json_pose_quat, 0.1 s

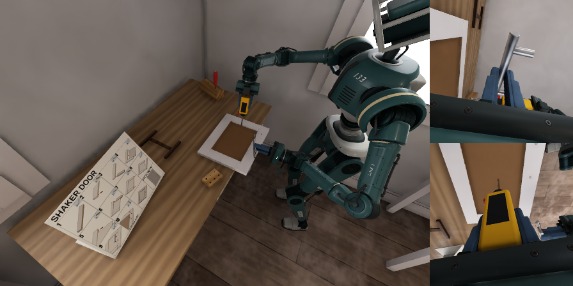R 521 -53 1050, 4 22 -97, -98 18 0, 42. L 449 149 960, 96 -28 0, 0 0 100, 11. Base. Camera 593 806 1719, 6 -65 -75, -99 -11 2
{"right": {"position": [0.521, -0.053, 1.050], "rotation": [0.085, -0.638, 0.762, 0.074], "gripper": 0.042}, "left": {"position": [0.449, 0.149, 0.960], "rotation": [0.566, 0.566, 0.422, 0.426], "gripper": 0.011}, "base": [0.000, 0.000, 0.000]}

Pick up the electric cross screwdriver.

{"right": {"position": [0.521, -0.053, 1.051], "rotation": [0.085, -0.638, 0.762, 0.073], "gripper": 0.032}, "left": {"position": [0.448, 0.149, 0.961], "rotation": [0.567, 0.565, 0.422, 0.426], "gripper": 0.000}, "base": [-0.039, 0.031, -0.090]}
